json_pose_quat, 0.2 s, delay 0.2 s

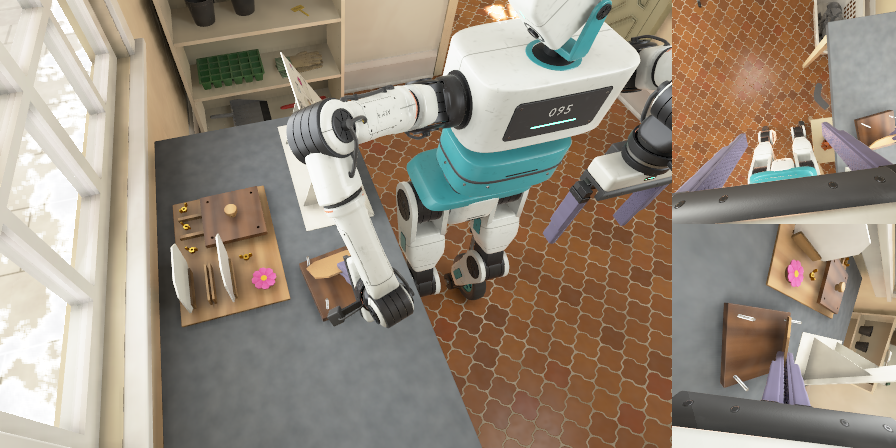R 218 -448 933, -70 -11 -71, -70 -10 71, 3. L 369 -56 1165, 0 0 -100, 0 -100 0, 128. Base. Camera 650 -576 1769, -55 14 -83, 26 97 -1
{"right": {"position": [0.218, -0.448, 0.933], "rotation": [0.292, 0.698, -0.605, -0.248], "gripper": 0.003}, "left": {"position": [0.369, -0.056, 1.165], "rotation": [0.000, 1.000, 0.000, 0.000], "gripper": 0.128}, "base": [0.000, 0.000, 0.000]}

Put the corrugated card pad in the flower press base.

{"right": {"position": [0.217, -0.449, 0.930], "gripper": 0.031}}
